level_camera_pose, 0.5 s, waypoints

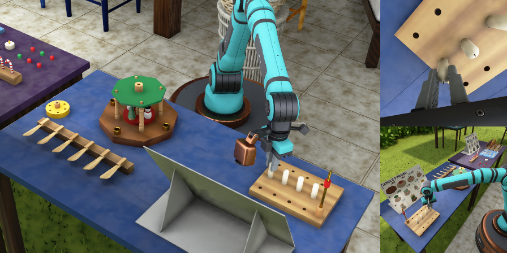R 307 1159 1286, 0 100 0, 43 0 -90, 16. Camera 1230, 3 62 78, 100 -5 0
R577790572500600500543500410016

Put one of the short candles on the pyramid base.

R560773576500600500543500410000
